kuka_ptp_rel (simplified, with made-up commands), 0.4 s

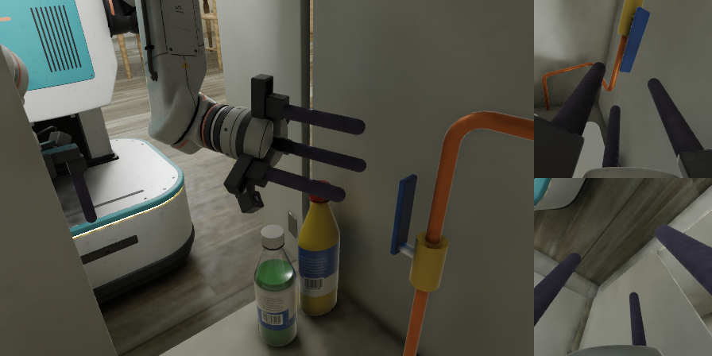R joints 137 17 35 129 104 45 -116, 425 -89 374, 0 0 -100, 0 100 0, 116. L joints 131 -7 13 109 16 85 -13, 754 220 513, 91 41 -9, -40 78 -49, 70. Torso joints 209. Camera 1011 -64 698, -73 49 -47, 58 81 -5

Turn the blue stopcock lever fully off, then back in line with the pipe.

R: PTP_REL {A1 -0.07, A2 -0.03, A3 0.03, A4 -0.09, A5 0.04, A6 0.05, A7 -0.08}
L: PTP_REL {A1 7.68, A2 -3.83, A3 6.39, A4 10.38, A5 4.80, A6 5.80, A7 -0.94}
